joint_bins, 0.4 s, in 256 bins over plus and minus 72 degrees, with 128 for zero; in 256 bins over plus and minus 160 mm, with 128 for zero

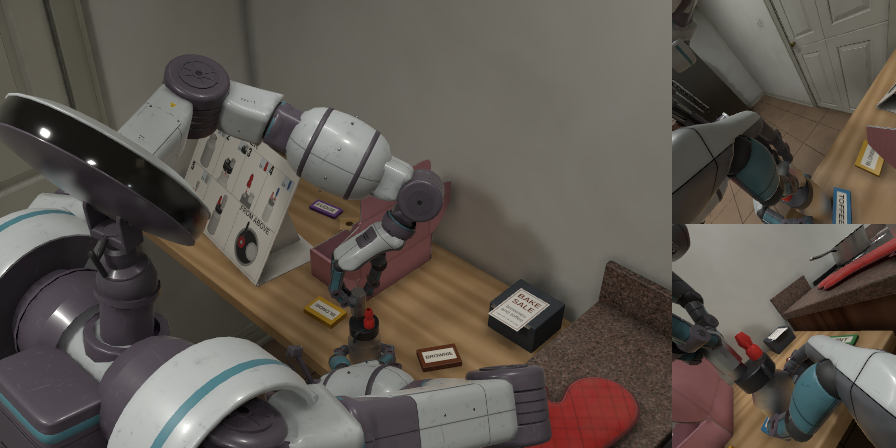R joints 79 15 -124 108 -12 -101 -162, 585 105 68, 74 56 -38, 60 -80 0, 60, tips 22 15 153, 30 96 155, 6 96 154. L joints 111 27 -116 93 116 -99 -148, 592 127 215, 1 1 -100, 88 -48 0, 20, tips 29 -36 153, 35 -79 155, 7 -75 154. Torso joints 542. Base. Camera -280 -701 1299, 56 57 -60, 69 -72 -3

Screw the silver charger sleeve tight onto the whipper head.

128 128 128 128 128 128 128 136 128 117 129 128 134 129 128 132 129 128 128 128 128 128 128 127 51 131 137 130 129 121 129 128 123 129 128 128 128 128
